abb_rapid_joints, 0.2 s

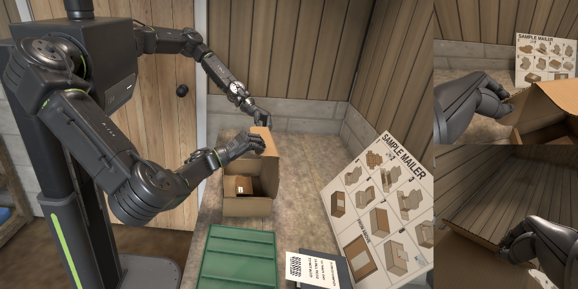R joints 51 26 -101 98 -71 -66 129, 517 50 1045, 80 50 -33, 35 6 93, 0, tips 14 30 105, 18 42 105, 3 44 106, -11 44 104, -23 42 92. L joints 80 66 -115 98 -32 -1 173, 545 234 998, 11 -73 -67, -99 -15 0, 0, tips 13 -33 104, 18 -44 106, 3 -44 105, -10 -42 102, -23 -40 92. Torso joints 850. Base. Camera 466 -686 1440, -9 87 -48, 99 11 2
T_ROB_R: MoveAbsJ [51.3,25.9,-100.6,98.3,-70.6,-66.1,128.8], vmax, fine, tool0;
T_ROB_R: g_MoveTo 0.3;
T_ROB_R: Set_thumb [13.8,30.0,104.7];
T_ROB_R: Set_index [18.2,41.9,105.4];
T_ROB_R: Set_middle [2.6,43.9,105.9];
T_ROB_R: Set_ring [-10.9,44.1,103.8];
T_ROB_R: Set_little [-23.4,41.9,92.3];
T_ROB_L: MoveAbsJ [79.7,65.6,-114.6,98.4,-32.2,-0.9,173.1], vmax, fine, tool0;
T_ROB_L: g_MoveTo 0.0;
T_ROB_L: Set_thumb [13.3,-32.8,104.3];
T_ROB_L: Set_index [17.7,-44.1,105.6];
T_ROB_L: Set_middle [3.2,-44.2,104.9];
T_ROB_L: Set_ring [-10.4,-42.4,102.5];
T_ROB_L: Set_little [-23.4,-40.1,92.2];
Set_torso [850.3];
Set_base [0.0,0.0,0.0];

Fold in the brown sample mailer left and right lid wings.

T_ROB_R: MoveAbsJ [47.1,22.3,-100.1,87.5,-82.6,-68.6,136.3], vmax, fine, tool0;
T_ROB_R: g_MoveTo 0.0;
T_ROB_R: Set_thumb [13.6,42.6,100.2];
T_ROB_R: Set_index [17.2,38.3,103.9];
T_ROB_R: Set_middle [3.7,39.4,103.7];
T_ROB_R: Set_ring [-9.8,37.8,101.2];
T_ROB_R: Set_little [-22.7,40.1,92.1];
T_ROB_L: MoveAbsJ [79.5,65.6,-114.4,98.2,-32.2,-0.7,173.1], vmax, fine, tool0;
T_ROB_L: g_MoveTo 0.5;
T_ROB_L: Set_thumb [13.9,-45.4,99.5];
T_ROB_L: Set_index [17.1,-35.8,102.7];
T_ROB_L: Set_middle [3.7,-42.7,104.4];
T_ROB_L: Set_ring [-10.0,-39.0,100.9];
